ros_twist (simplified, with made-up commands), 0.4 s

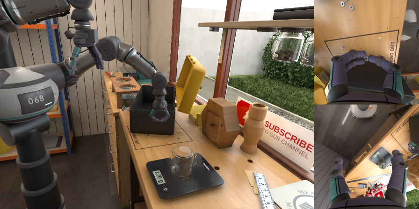R 324 23 357, 0 0 -100, 0 100 0, 83, tips 0 -50 96, 8 49 97, -8 49 97. L 416 290 107, 5 -3 -100, -85 -52 -2, 3, tips 0 8 85, 8 -6 85, -8 -7 85. Camera 722 -346 462, -42 83 -37, 89 46 3

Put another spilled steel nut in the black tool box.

right_twist: {linear: {x: 0.000, y: 0.000, z: 0.000}, angular: {x: 0.00, y: 0.00, z: 0.00}}
right_gripper: {position: 0.083}
right_thumb: {thumb_x: 0.000, thumb_y: 0.000, thumb_z: 0.000}
right_index: {index_x: 0.000, index_y: 0.000, index_z: 0.000}
right_middle: {middle_x: 0.000, middle_y: 0.000, middle_z: 0.000}
left_twist: {linear: {x: -0.122, y: 0.156, z: 0.065}, angular: {x: 0.04, y: 0.07, z: 0.00}}
left_gripper: {position: 0.000}
left_thumb: {thumb_x: 0.000, thumb_y: -0.003, thumb_z: -0.003}
left_index: {index_x: 0.000, index_y: 0.000, index_z: 0.000}
left_middle: {middle_x: 0.000, middle_y: 0.002, middle_z: -0.003}
